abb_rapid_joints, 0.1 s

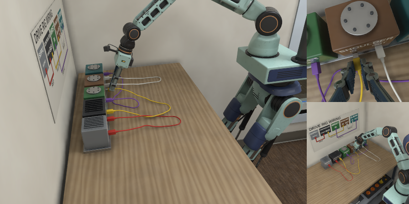R joints 26 58 27 76 -35 29 13, 735 -95 59, 41 1 -91, 0 -100 -1, 15. Torso joints 382. Base. Camera 736 1088 649, -14 -85 -51, -98 19 -3
MoveAbsJ [25.8,57.8,27.4,76.4,-35.0,29.1,13.0], vmax, fine, tool0;
g_MoveTo 14.9;
Set_torso [382.4];
Set_base [0.0,0.0,0.0];

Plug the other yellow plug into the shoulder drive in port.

MoveAbsJ [25.5,58.4,27.5,75.1,-34.9,29.6,12.6], vmax, fine, tool0;
g_MoveTo 0.0;
Set_base [0.1,0.0,0.0];
